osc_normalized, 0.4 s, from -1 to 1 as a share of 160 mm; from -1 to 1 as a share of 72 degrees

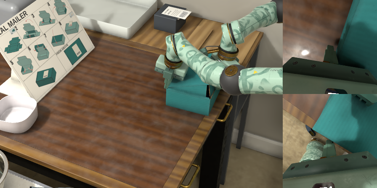R 505 85 95, 10 12 -99, 78 -63 0, 0. L 696 98 34, 19 -9 -98, -97 -13 -18, 0. Base. Camera 112 1336 1101, 38 -68 -63, -88 -48 -1

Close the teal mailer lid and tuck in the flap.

[-0.137, -0.017, 0.128, 0.000, 0.000, 0.000, 0.99, 0.001, -0.001, -0.012, 0.000, 0.000, 0.000, 0.99, 0.000, 0.000, 0.000]
